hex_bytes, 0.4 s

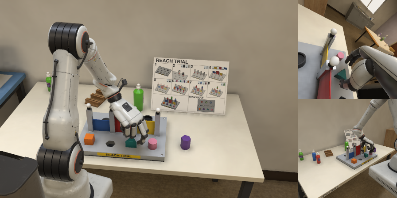R -55 884 1013, 0 100 -2, 81 -1 -59, 69, tips 21 21 176, 34 112 177, 8 112 178, -14 57 94, -30 56 85. Base. Camera 1736, 1 56 83, 100 -2 0

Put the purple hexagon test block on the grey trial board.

866BC673F80881886F7CE800800800800800800800800800800800800800800800800800800
